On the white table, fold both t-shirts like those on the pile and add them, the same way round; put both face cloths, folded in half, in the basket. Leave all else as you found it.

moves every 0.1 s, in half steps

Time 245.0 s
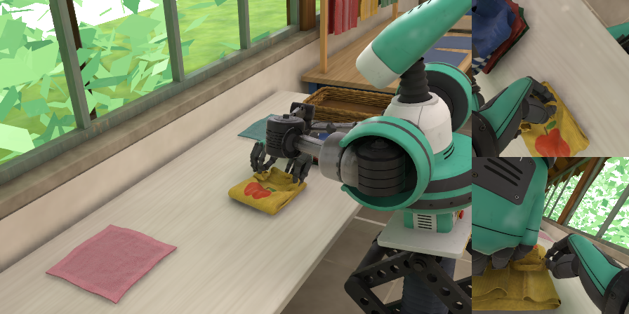C527 R508702634457574448436435460000t516548621i523560626m504549622r488550622l473552609e617671639 L534703614458574448460433437000t516458623i522443626m504444625r487449621l473448610e522633547

hold
hold
hold
Ri495482493
hold
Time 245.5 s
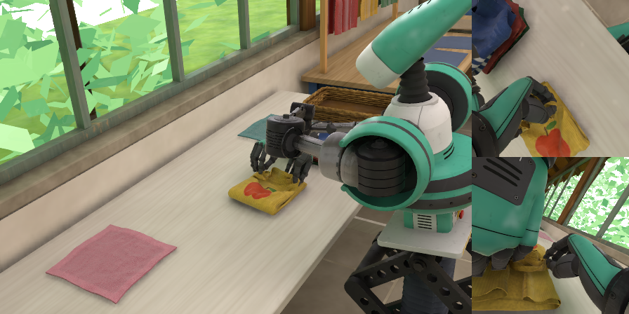C527 R508702634458574448436435460000t515550620i524558626m505550623r488550622l473552609e617671639 L534703614458574448460433437000t516458623i522443626m504444625r487449621l473448610e522633547

Rt503516492i496483493 Lt502477489i498518493
R500500502t502506497i498489495m500501500r500503500l499503500 L500500500t501486494i498512495m500503498r500497501l499497500
Rt501493502i499496498m499506502r500507500l499507500 L502500502t500500499i499503498m500499499r500493500l500495500e502512500
R502500502t500480504i499506499m499514502r500512500l500513500 Lt499513501i499492499m500491500r501490500l500486500e504516500
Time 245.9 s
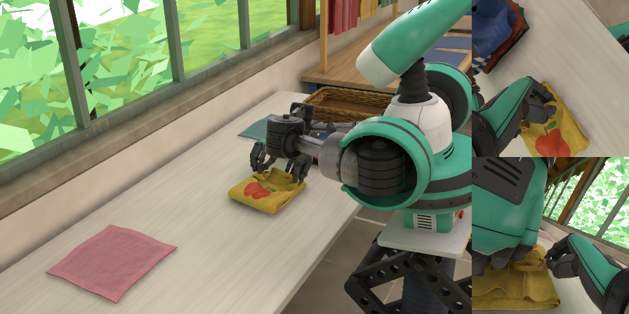C527 R508702634458574448436435460000t515550620i522558626m504552623r488553622l472555609e617671639 L534703615458574448460433437001t515459623i521443626m504443625r487446622l472445609e522634547

R502498502t500474504i499509499m500512502l500511500 L504500504t500516502i500489500m500489501r501487500l499487500
R504498502t500479503i499510500m500511501r500508500 Lt500516502i500488500m500490501r500491500l500490500e504512500
R506496504t500495501i500502501m500502501r500503500 L506498506t500504501i500497500m500498500r500496500l500497500
R509490513502500498500t500499500i500501500m500503500r500505500l500504500 L511492513502500498500t500501500i500499500m500499500r500497500l501497500e510518505
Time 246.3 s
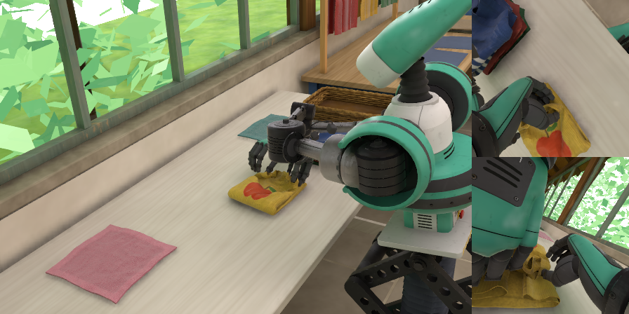C527 R509702635458574448436435460026t515525625i521567625m504565625r488564622l472566609e618671639 L534704615458574448460433437028t515475625i521432625m504432625r488434621l472432610e523636547

R511482521506500494500i500501500m500502500r500504500l500505500 L521486519504500496500i500501500e514516507
R514472527511500491500 L529478522508500495500
R516462531515500489500t500499500m500502500r500502500e512462527 L533468524513500491500t500501500i500499500m500499500r500499500l500498500
R512454531517500487500e510454529 L531458520517500487500r500499500
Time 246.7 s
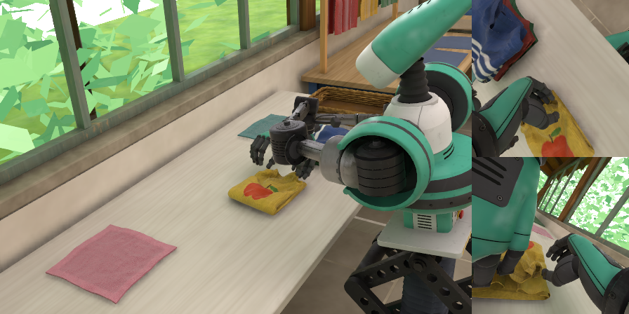C527 R511697640462580453432441455026t515526624i521568625m504567625r488568622l472570609e620666643 L540699620461579452457438434026t515474624i521432625m504432625r488432622l473430610e525638548

R507450522519500483500t500499500i500501500m500501500r500501500l500501500 L525454512519500483500m500499500r500499500
R499450510521504481500 L516450501523500481500t500501500
R492448500523506479500t500499500m500501500r500501500 L509446491525500480500i500499500m500499500r500499500l500499500
R488448493523506477500i500501500 L501444482527500478500e437488442
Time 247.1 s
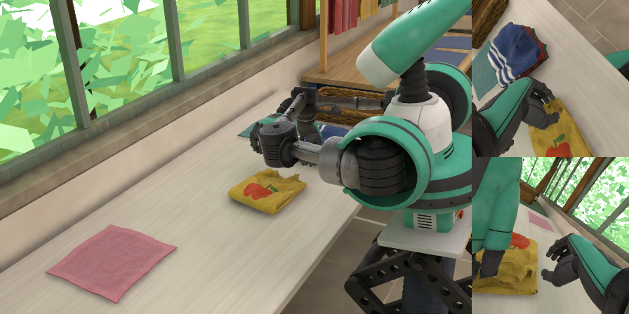C527 R512687643472590466425457450028t515525624i521569625m504569625r488569622l472571609e621657648 L544690622472589465451455425028t515475624i521431625m504431625r488431622l472429610e517637543

R489448491523506477500 L497448478525500480500e442482440
R491460491519506483500 L493460478519500483500e455488449
R493474492513506489500 L495474482513500489500
R494486496 L497486492506500494500
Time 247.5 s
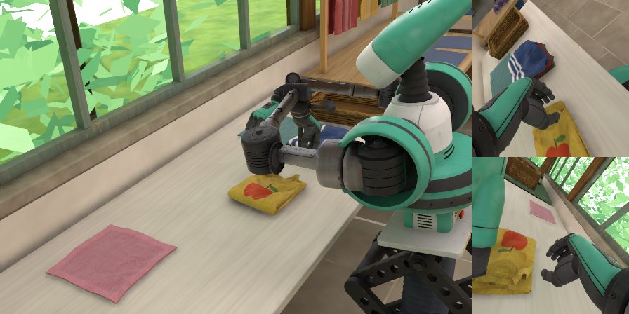C527 R510679642483596479418474449029t515525624i521569625m504569625r488570622l472571609e618650650 L544682618483596479446473420029t515475624i521431625m504431625r488430622l472428610e507634532

hold
R500500500
hold
R500500496500498498500t500499500l500501500 L500500498500498498500t500501500
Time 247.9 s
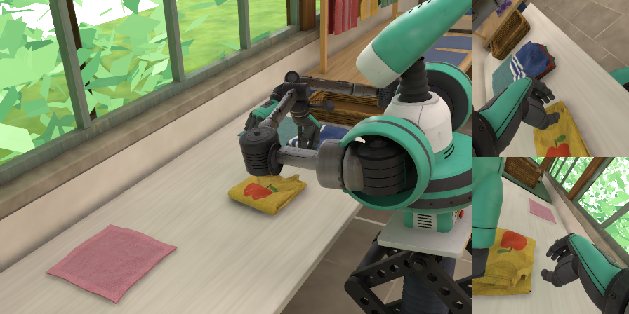C527 R510679642483596480418475449029t515525624i521569625m504569625r488570622l472571609e617650650 L544681618483597480446474420029t515475624i521431625m504431625r488430622l472428610e507635532

R493500490502498498500 L497500492502492498500
R485500481504496496500i500501500m500501500r500501500 L489500485506484498500m500499500r500499500l500499500
R480500473508494495500 L481500479508474499500
R474502464510492495500t500499500m500501500l500501500 L478502475510468499500t500501500i500499500
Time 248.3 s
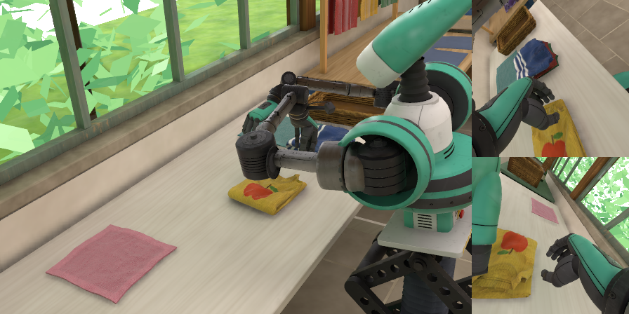C527 R508679639486597482419479446031t515524624i521570625m504570625r488570622l472572609e614649650 L542681616487597482455478414030t515476624i521431625m504430625r488430622l472428610e504635527

R472504462510492495500 L476502472510466499500
R474506464510492495500t500499500i500501500m500501500r500501500l500501500 L476504472510466499500t500501500r500499500l500499500
R476508466508494495500 L476504474510466497500
R476508466508494495500t500499500m500501500r500501500l500501500 L476506474510466497500t500501500i500499500m500499500e481502455
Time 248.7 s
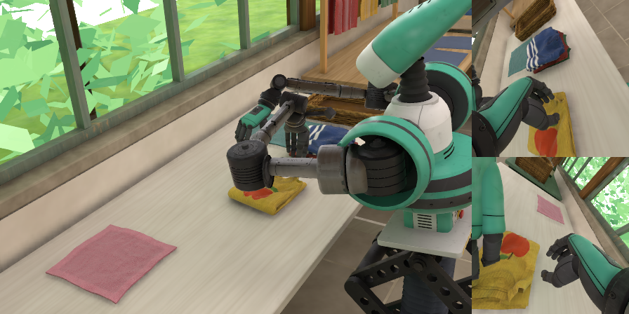C527 R502681632491599488421486440032t515523624i521571625m504571625r487571622l472573609e606649648 L537682610492599487477485404031t515477624i521430625m504430626r488429622l472427610e499637517

R476510466510492493500 L476506474510466499500
R476510466510492493500t500499500i500501500m500501500r500501500l500501500 L476508474512466499500t500501500r500499500l500499500
R476512466510492495500 L476508474510466499500
R476512468508492495500t500499500m500501500l500501500 L476510474510466497500t500501500i500499500m500499500
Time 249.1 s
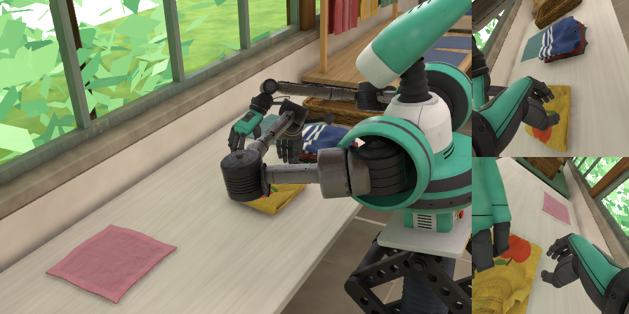C527 R498683625497600495424494435034t515522624i521572625m504572625r487572622l472574609e598649645 L532684605496600493500493400033t515477624i521429625m504429626r488428622l472426610e496638508

R478512469508492495500e465490486 L476510474510466499500
R480514471508492495500 L474512474510466499500t500501500l500499500
R478516471506494496500 L476510474510466499500
R478520469504494496500t501499500i500501500r500501500l500501500 L476512474510466499500m500499500r500499500
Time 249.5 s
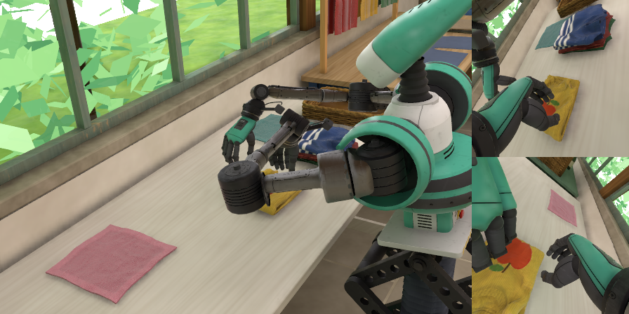C527 R493686619501600500427501431035t514522624i521572625m504572625r487572622l472574609e591647642 L527686601498600500525500403035t515478624i521428625m504428626r488428622l472425610e494641500

R478520467504494498500 L474514474508466499500
R480522469504492498500t500499500 L472516474506466500500t500501500i500499500
R480526471504494498500 L470518474504466500500e499508480
R482528473502494496500t500499500m500501500 L470522472502466502500l500499500
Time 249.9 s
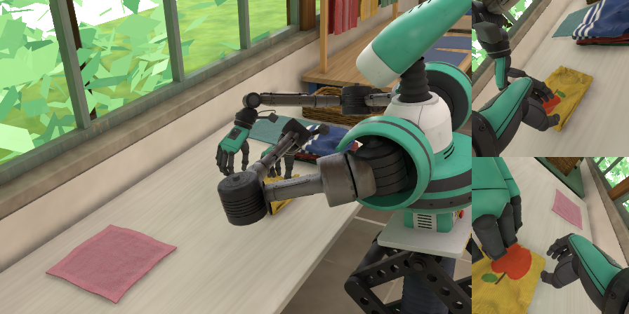C527 R489691613503600503431504428036t515521624i521573625m504572625r487573622l472575609e585649638 L521689595498600504547505412036t515479624i521427625m504427626r488427622l472425610e494644495

R483530477502494496500 L470526474502464502500
R487532481502494498500 L471532476502464502500
R491534485502496500500 L475538482502464502500
R493534492502496500500 L481544487500466502500
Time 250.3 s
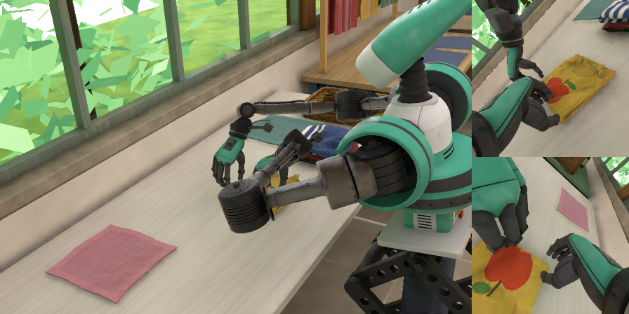C527 R486698609504600504434506425037t515520624i521573625m504573625r487573622l472575609e580651634 L515696591496600505568507427037t515479624i521427625m504427626r488427622l472424610e495648493

R496528494 L490544493500474500500
R498520498 L496538498500482500500
L498522500
R500502500
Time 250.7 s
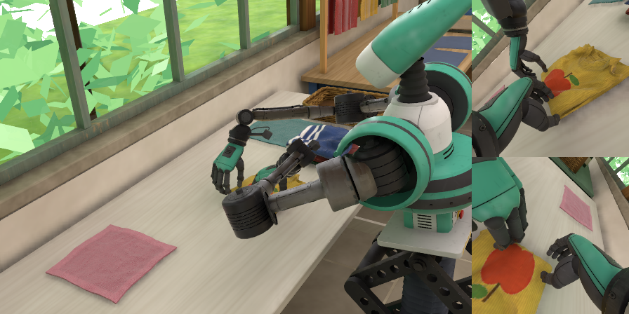C527 R485702609505600505435507425038t515520624i521573625m504573625r487573622l472575609e579652632 L513703590495600505577507437037t515479624i521427625m504427626r488427622l472424610e497653495

hold
hold
R500506500 L502506498e498496500
R500516500 L502516496
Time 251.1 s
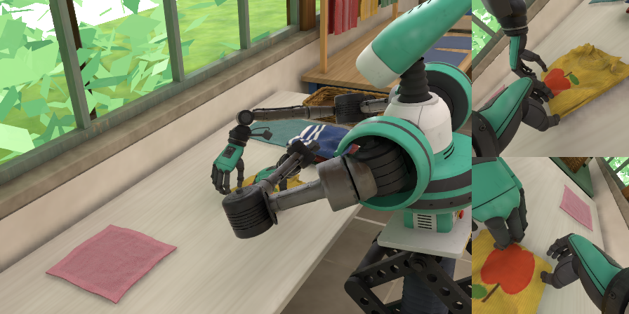C527 R485703609504600505434507425038t515520624i521573625m504573625r487573622l472575609e580652632 L513704589495600505577507437037t515479624i521427625m504427626r488427622l472424610e497652494

R498526500 L500526496
R498530502 L500530496
R498526502 L502528496
R500518502 L502520496
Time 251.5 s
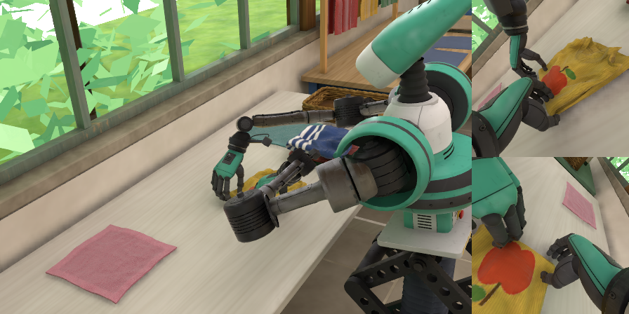C527 R485708609505600505434507425038t515520624i521573625m504573625r487573622l472575609e579654631 L513710589495600505577507437037t515479624i521427625m504427626r488427622l472424610e497654494

R500510500 L500510496
R500504500 L500504498
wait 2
R500502500
Rt499500501
hold
Lm501500499
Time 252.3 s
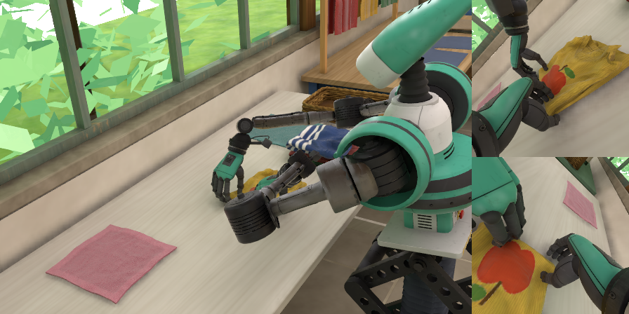C527 R485709609504600505434507425038t515520625i521573625m504573625r487573622l472575609e579655630 L513711588494600505577507437037t515479624i521427625m504427625r488427622l472424610e498655493

Rt499500500
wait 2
R500506500 L500504500m500500501
R500508500 L500508500i500501500
R500508500t499500499 L500508500
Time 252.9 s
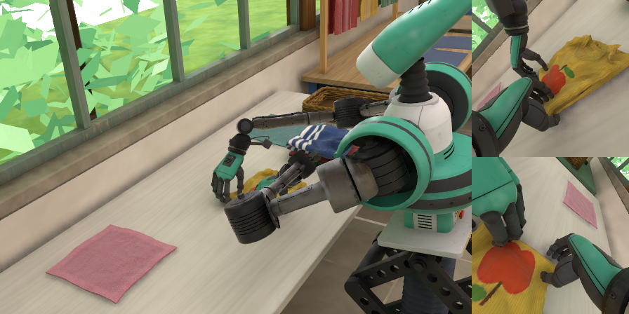C527 R485710609504600505434507425038t515520625i521573625m504573625r487573622l472575609e579655630 L513711588494600505577507437037t515479624i521427625m505427625r488427622l472424610e498655493

Lm499500500
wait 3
Lm500500501
hold
Rt500500501
Lm500499501
Rt500501501
hold
Lm501499500
R502506502t500503500i500499500r500496500l500496500 Lt501498500i500502500m500501500r500505500l500505500
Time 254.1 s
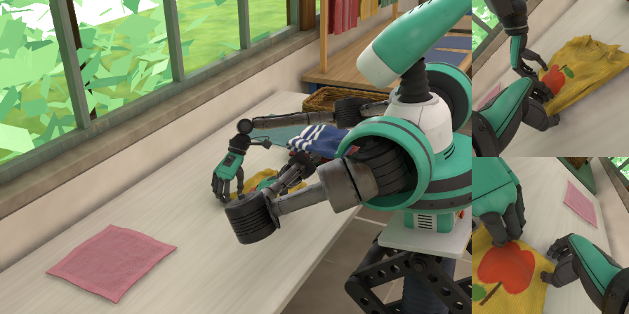C527 R484710609504600505434507425038t515520625i521573625m504573625r487573622l472575609e579655630 L513711588494600505577508437037t515479624i521427625m504427625r488427622l472424610e498655493

R504506504t500508499i500496500m500498500r500494500l500494500 L498504502t501494499i500504499m500502499r500506500l500506500
R504506506t500505500i500495500m500495500r500496500l500496500e506496506 L496502504t500496500i500505500m500505500r500503500l500503500
R504504506t500503499i500499500m500499500r500497500l500497500 L494502506t500494499i500504499m500502500r500502500l500503500
R504504504t501510498i500496499m500498499r500497500l500497500 L494504504t500501500i500501500r500502500l500503500
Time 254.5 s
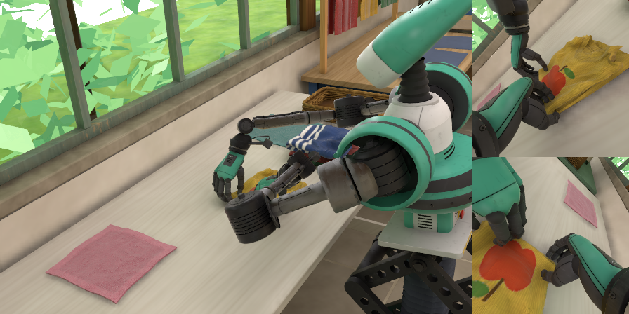C527 R485710610505600506434507425030t515524625i521569625m504570625r487568622l472570609e579654631 L513711589494600505577508437030t515475624i521430625m504430625r488432622l472429610e498655494

R504506504t500502500i500497500m500498500r500498500l500498500 L494504504t500498500i500504500m500504500
R504504506t500503500i500495500m500496500r500496500l500496500 L496502504t501492499i500505500m500502500r500503500l500502500
R504504506t500503500i500496500m500496500 L494502506t502480495i499510498m500504499
R506506506i500495500m500495500r500495500l500495500 L494504506t503473490i499514496m500507498r500503500l500503500
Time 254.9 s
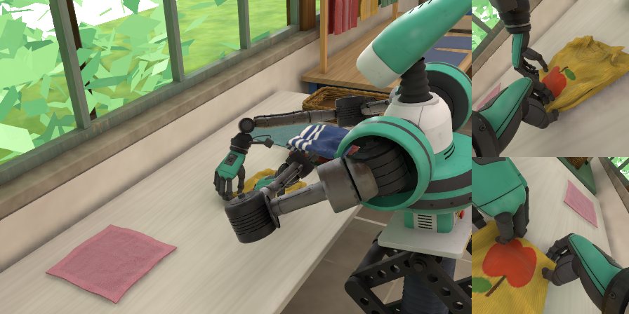C527 R486710611504600505435507425022t516529624i521565625m504567625r487564622l472566609e580654632 L512711590494600505577507437016t516466623i521435625m504434624r488435622l472433610e498655494

R506506506t499502500i500495500m500496500 L494504504t502478491i499513496r500503500l501504500
R506504506t499502501i500495500m500496501r500494500l501494500 L494502504t501486494i500510497m500506499r500504500l501504500
R506506506t500502501i500494500m500495500r500494500l501494500 L494502504i500510497l500503500
R504506506t500503501i500493500m500495500r500494500l500494500 L494502504t501487495i500511497m500505499r500503500l500503500
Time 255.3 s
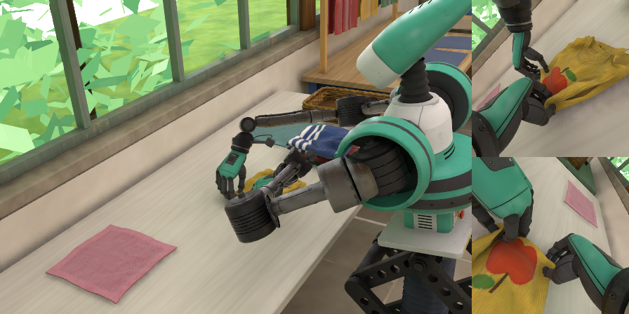C527 R487710611504600505435507425015t515531624i521561626m504562626r487558622l473559610e581655632 L511711590495600505577507437001t517456620i521440624m504439623r488439622l473437610e498655494

R503506508t500505500i500493499m500494499r500494499l500494500 L496502504t501486494i500512496m501506499r500503500l500503500
Rt500506500i500491499m500494500r500494499l500494500 L496504504t501485494
Rt500507500i500491499m500494500r500494500l500494500 Lt501484493i499513496m500506498r500503500l500502500
Rt500503500i500496499m500494500r500495500l500495500 Lm500507498l500502500
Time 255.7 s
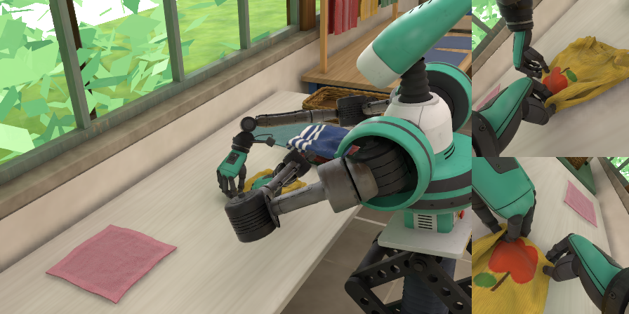C527 R487709612504600505435507425008t515534626i522556627m504557626r487550622l472552610e581655633 L510711591494600505577507437001t517456620i521440624m504440624r488442622l473440610e498655495

Rt500502499i499497498m500493499
Rm500492499 Lt502483492i500514495r500501500l500502500
Ri500500499m500492499 Lt502482492m500507498r500502500
Rt502518495i500490496m501496497 Li500514495
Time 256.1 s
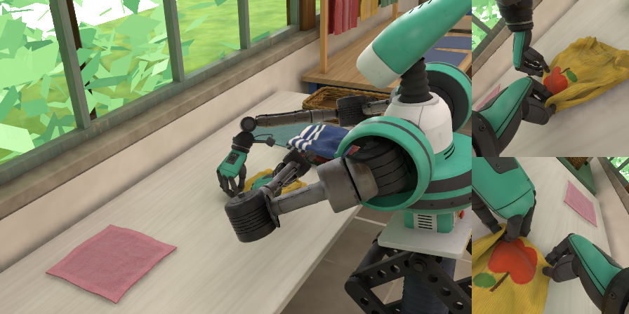C527 R487709612504600505435507425006t514531626i521553626m503551627r487547621l472549610e581655633 L510711591494600505577507437001t517456621i521441625m504441625r488444622l472443610e498655495

Rt503529490i499484494m501494495 Li499515494m500507497l500501500
Rt505538484i498481491m501492494 Lt501481491m501508497r500501500
Ri497482492 Ll500501500
hold
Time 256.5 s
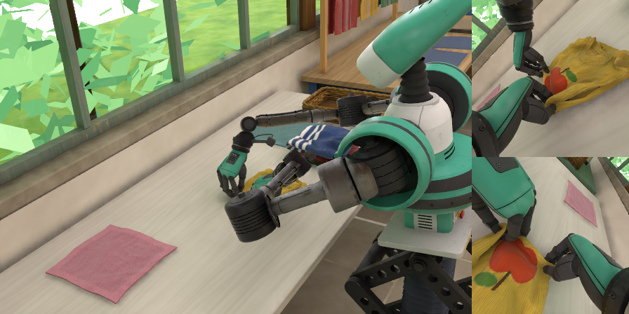C527 R487710612504600505434507425003t514535625i522552626m503553626r487547622l472549610e582655633 L510711591494600505577507437000t517456621i521440625m505441625r488446622l472444610e498655495

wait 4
Li500516494
hold
hold
hold
Li498516494r500501500
hold
Ll500501500
Lt501480491m500508497
hold
hold
hold
Li499517493m500509496r500501500
Lt501480490l500501500
R500506502 L498502500
R500502502 L498500500
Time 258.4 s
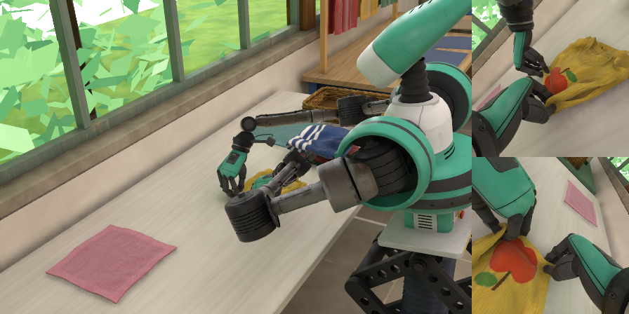C527 R487710612504600505434507425003t514535625i522552626m503553626r487547622l472549610e582655633 L510711591494600505577507437000t517456622i520440625m504442625r487447622l472446610e498655495

R500498502 L498498500
R500496502 L500494500
R500492502 L500490500e496488502
R500486502 L500484500
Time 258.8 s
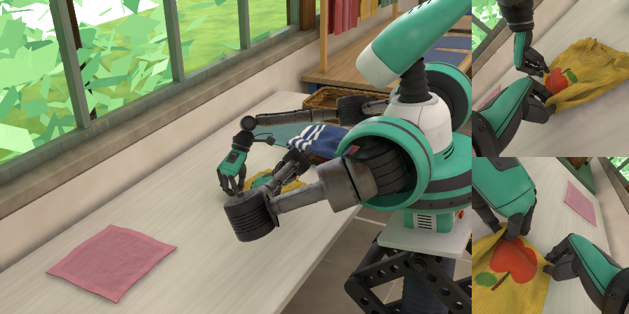C527 R487709612505600505434507425003t514535625i522552626m503553626r487547622l472549610e582654633 L510710591495600505577507437000t517456621i520440625m504442625r487447622l472446610e497654495

R500480502 L500480500
R502476500 L502478500
R502474502 L502474502
R502472502 L502472504
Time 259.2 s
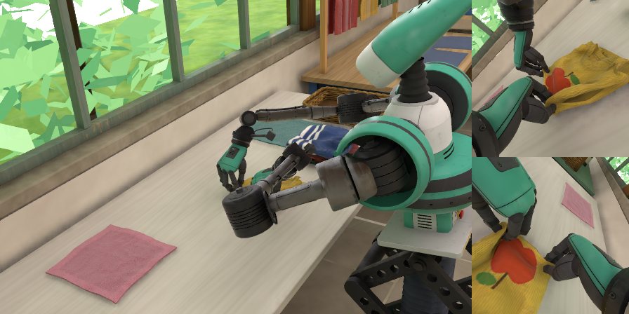C527 R488704612504600505434507425003t514535625i522552626m503553626r487547622l472549610e582653634 L510706591495600505577507437000t517456621i520440625m504442625r487447622l472446610e497652495

R502480502 L502478502
R502490502 L502490500
hold
hold
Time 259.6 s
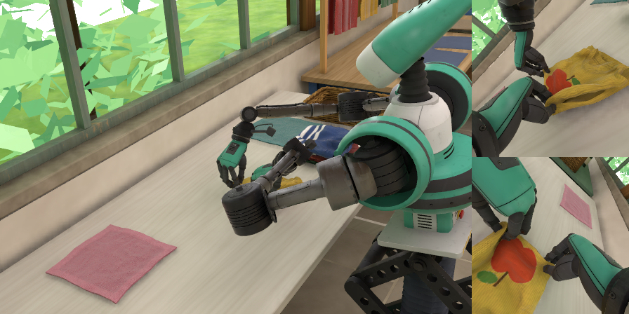C527 R488702613504600505434507425003t514535625i522552626m503553626r487547622l472549610e582652635 L511703592495600505577507437000t517456621i520440625m504442625r487447622l472446610e496651495

R502482502 L504482502
R506464506 L508464506
R509442515 L513444511
R513432519 L517434515e494472528
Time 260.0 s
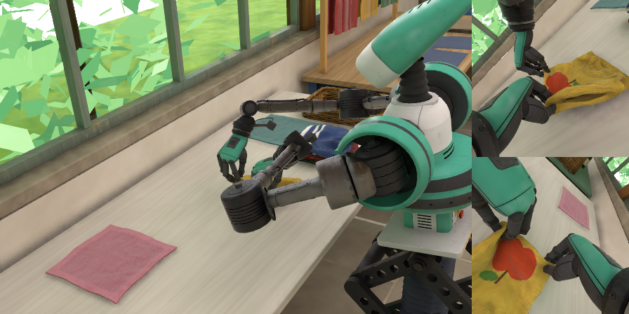C527 R489695614504600505434507425003t514535625i522552626m503553626r487547622l472549610e583650636 L512697593495600505577507437000t517456621i520440625m504442625r487447622l472446610e496649497

R517428523 L521428521e496468536
R520430527 L524430526
R526432534 L526432532
R530434536e523468523 L530436534
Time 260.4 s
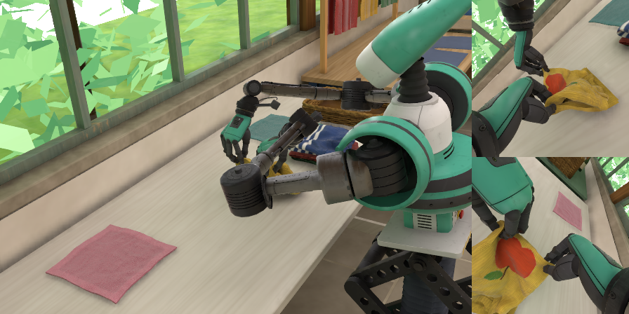C527 R493681620504600505434507425003t514535625i522552626m503553626r487547622l472549610e587644641 L516682598495600505577507437000t517456621i520440625m504442625r487447622l472446610e496644505

R530436538500502498500 L530436536
R532434540 L532434536500502500500
R533432542500504500500 L532432536500506500500
R537432544500508500500 L532432536500510500500e513462545
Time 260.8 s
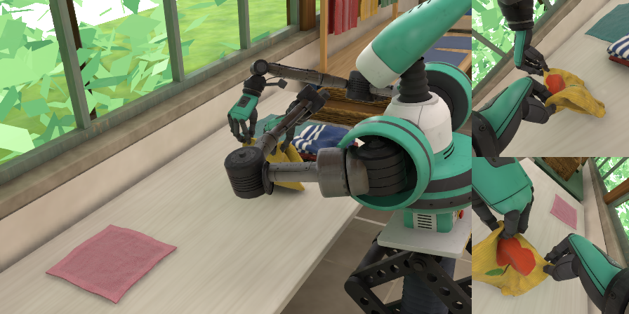C527 R499668628504600505433507426003t514535625i522552626m503553626r487547622l472549610e592639645 L523669606495600505576507436000t517456621i520440625m504442625r488447622l472446610e498638516

R537434542500514500500 L528436530500512500500
R536442534500516498500 L525442522500514500500
R535452524500518498500 L519452509500518500500
R531460516500520498500 L514460501502522500500
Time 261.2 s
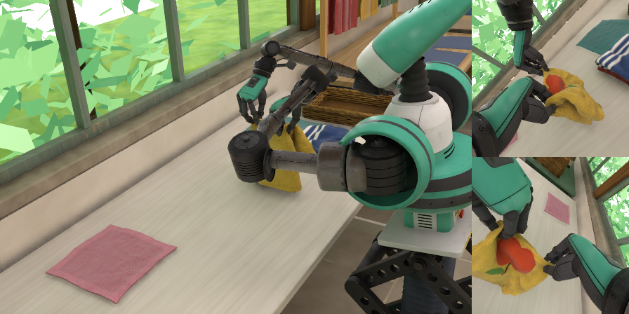C527 R506657634505600505427507432003t514535625i522552626m503553626r487547622l472549610e599634649 L528658610495600505571507429000t517456621i520440625m504442625r488447622l472446610e500632522

R533466512502524498500 L510466495502524500500
R535470510502526498500t505534485 L511470491502526498500
R538472508502530498500i497480491 L511472489502528496500
R538474508502532496500 L511474489502532496500
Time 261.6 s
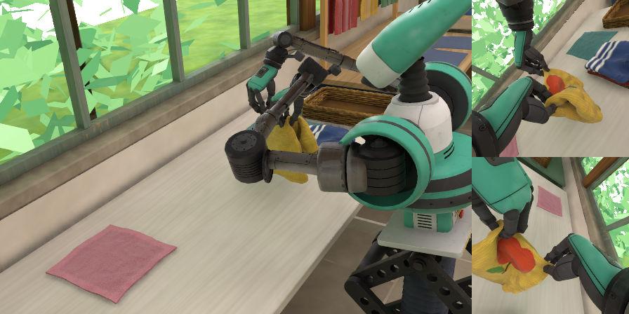C527 R514649637507600504415508448003t513535625i522552626m503553626r487548622l472549610e607632651 L530651609497600507555507417000t517456621i520440625m504442625r488447622l472446610e498631518

R540474504502534496500 L507476488502534496500
R542478505502534494500 L507478488502534496500
R542480503502534494500e542482509 L507482488500534496500
R542482501502532496500 L507484488500534496500
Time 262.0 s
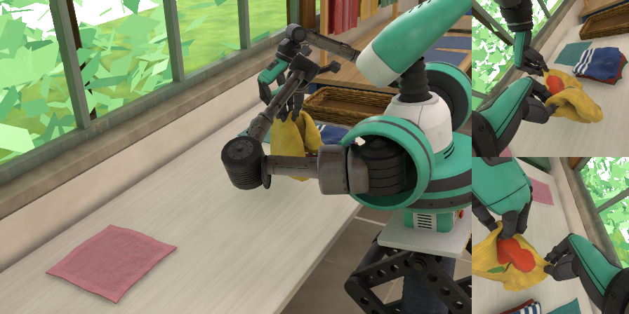C527 R523645638511599504405512470002t513535625i521552626m503554626r487548622l472549610e615630653 L532646607502600508534507406000t517456621i520440625m504442625r488447622l472446610e497632513

R542486499500532496500 L505488488500532494500e493504478
R542488499500532496500 L507488490502530494500
R540490498500530494500 L506490492500530496500
R540490497500530494500 L506492492500530496500
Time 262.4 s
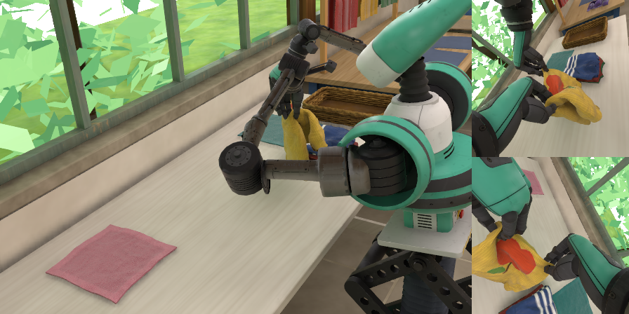C527 R530643637514599502401514490002t512535625i521552626m503554626r487548622l472549610e623627654 L533644606507599508515507401000t517456621i520440625m504442625r488447622l472446610e495634510

R540492497500530496500 L506492494500530496500
R540492495500530496500 L506492494500530496500
R543492493500530494500 L508492497498530496500
R543490493500530494500 L508492497498530496500
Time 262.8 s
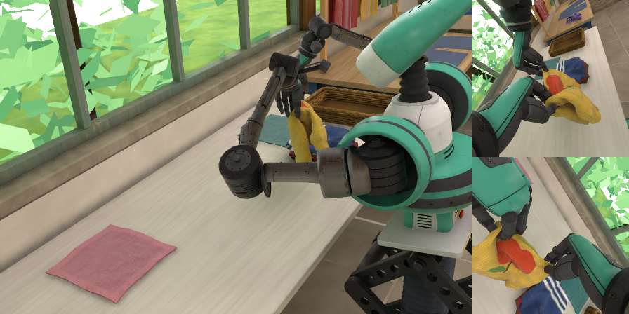C527 R540641636517598498402517513002t512535625i521552626m503554626r487548622l472549610e629626654 L535642604511599506491507401000t517456621i520440625m504443625r488447622l472446610e496636509

R543492491500530496500 L510494497498530496500
R541494491498530496500 L510494497500530496500
R541494489498528496500 L510496497498530496500
R541494487498528494500 L510496499498528496500
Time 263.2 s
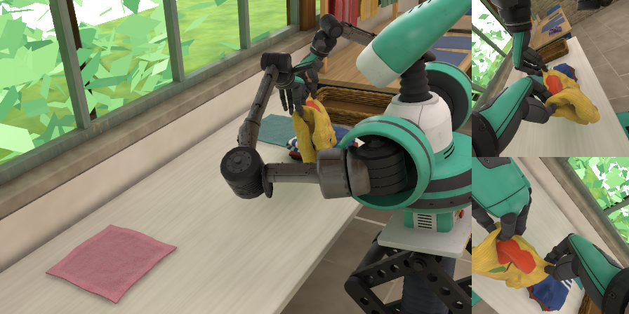C527 R548640634519598493408520533002t511535625i521552626m503554626r487548622l472549610e634625654 L537641604515599503470507405000t517456621i520440625m504443625r488447622l472446610e497637512

R543496485498530494500 L510498499498528496500
R541498485498530494500 L510498499498528496500
R533498488498524496500 L508498499498524496500
R523498491498516498500 L506498498498518498500
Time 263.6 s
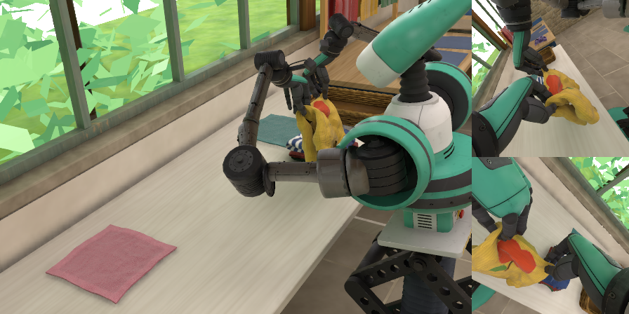C527 R556639631520597488417523551002t511536625i521552626m503554626r487548622l472549610e638624653 L539641603518598498452507412000t518456621i520440625m504443625r488447622l472446610e498638515

hold
R504498498500502498500
hold
hold
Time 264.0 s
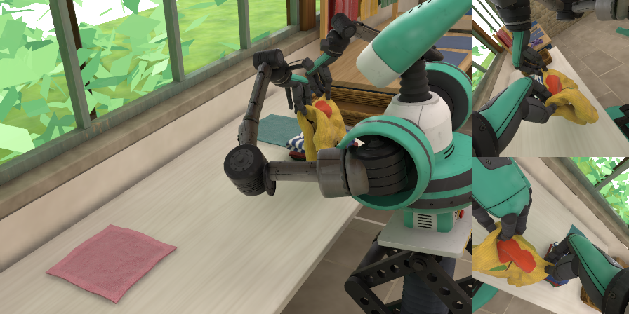C527 R558639630520597487419524554002t511536625i521552626m503554626r487548622l472549610e639624653 L540641603518598497449507414000t518456621i520440625m504443625r488447622l472446610e498638516

R500500500
hold
hold
hold
